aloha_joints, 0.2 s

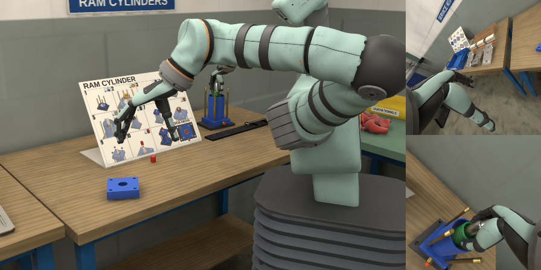R joints 108 105 -112 90 -116 55 -144, 509 -590 152, 0 -1 -100, 82 -58 0, 32, tips 13 17 104, 18 63 106, 3 61 105. L joints 74 147 -50 132 129 -69 57, 329 435 309, 0 0 -100, -94 -35 0, 81, tips 13 10 103, 18 -89 104, 3 -90 105. Torso joints 203. Base. Camera -11 1117 576, 30 -89 -33, -95 -33 1
[1.285, 2.564, -0.871, 2.297, 2.247, -1.209, 1.000, 1.00, 0.013, 0.010, 0.103, 0.018, -0.089, 0.104, 0.003, -0.090, 0.105, 1.877, 1.826, -1.963, 1.569, -2.027, 0.959, -2.505, 0.40, 0.013, 0.017, 0.104, 0.018, 0.063, 0.106, 0.003, 0.061, 0.105, 0.203, 0.000, 0.000, 0.000]

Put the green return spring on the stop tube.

[1.286, 2.565, -0.872, 2.297, 2.246, -1.209, 1.000, 1.00, 0.013, 0.010, 0.103, 0.018, -0.089, 0.104, 0.003, -0.090, 0.105, 1.875, 1.819, -1.962, 1.561, -2.022, 0.956, -2.507, 0.22, 0.014, 0.037, 0.099, 0.018, 0.049, 0.102, 0.004, 0.055, 0.103, 0.203, 0.000, 0.000, 0.000]
